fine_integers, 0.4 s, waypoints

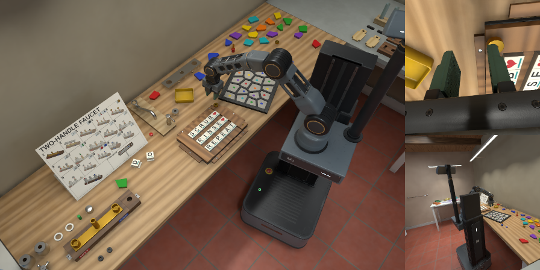R 40 -535 85, 0 0 -100, 15 99 0, 37. Base. Camera 1100 3 1419, -50 -28 -82, -48 88 -1
4016,-53538,8518,2348,31281,-25,3683,0,0,0

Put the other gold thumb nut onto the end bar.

2693,-55668,8609,-7678,30374,-109,3682,3,0,2
